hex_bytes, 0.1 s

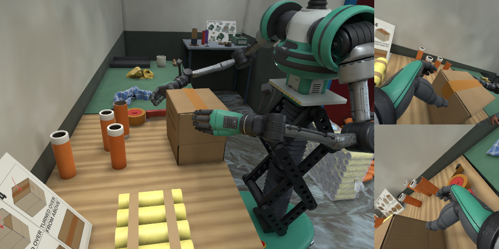R -100 448 1112, -6 24 -97, -97 23 12, 78, tips 15 0 124, 21 93 126, 4 93 126, -13 94 122, -27 94 107. L 91 353 732, -25 41 88, 97 16 19, 88, tips 15 5 124, 21 -98 125, 4 -98 125, -12 -99 122, -27 -95 107. Base. Camera 599, 2 47 88, 100 -4 0

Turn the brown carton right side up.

81273E83B8308B86791E08007E880080081680080081980080081B8007FF81A7F976E82384782F91C87B14C800800800800800800800800800800800800800800800800800800
